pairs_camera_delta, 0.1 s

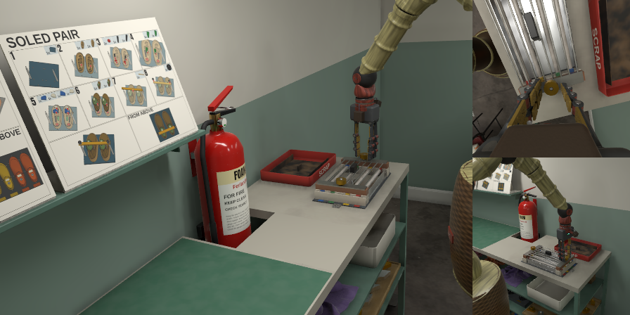R 469 -19 1668, 9 94 33, -70 -17 69, 44. Base. Camera 645, -9 -94 -32

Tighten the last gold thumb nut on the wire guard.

position x=+0 y=+0 z=+0 rotation rx=-3.1 ry=-29.3 rz=-10.2 | base forward=+0 left=+0 turn_left=+0.0
